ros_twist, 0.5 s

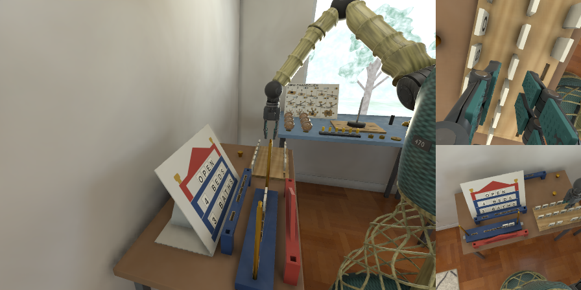R 539 -478 134, -1 0 -100, -99 15 1, 30. Camera 670 581 515, 13 -91 -39, -99 -13 -2

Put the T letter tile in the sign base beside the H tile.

twist: {linear: {x: -0.033, y: -0.091, z: -0.101}, angular: {x: 0.02, y: 0.00, z: 0.00}}
gripper: {position: 0.030}
